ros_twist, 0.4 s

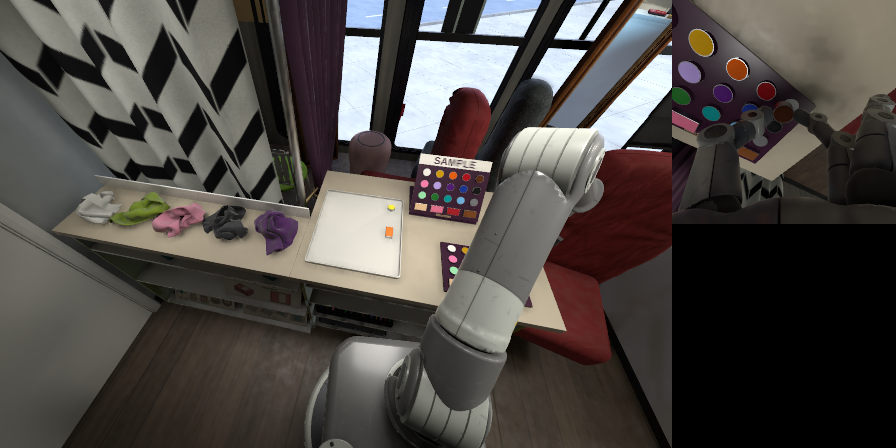R 521 -395 64, 1 -1 -100, 51 -86 1, 26, tips 0 -26 176, 30 113 166, 0 23 178, -30 113 166. Base. Camera 15 164 771, 62 6 -78, 10 -99 0

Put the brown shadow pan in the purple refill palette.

twist: {linear: {x: -0.004, y: -0.036, z: -0.027}, angular: {x: -0.01, y: 0.01, z: -0.02}}
gripper: {position: 0.011}
thumb: {thumb_x: 0.000, thumb_y: 0.000, thumb_z: 0.000}
index: {index_x: 0.000, index_y: 0.000, index_z: 0.000}
middle: {middle_x: 0.000, middle_y: 0.000, middle_z: 0.000}
ring: {ring_x: 0.000, ring_y: 0.000, ring_z: 0.000}
cmd_vel: {linear: {x: 0.000, y: 0.000}, angular: {z: 0.000}}
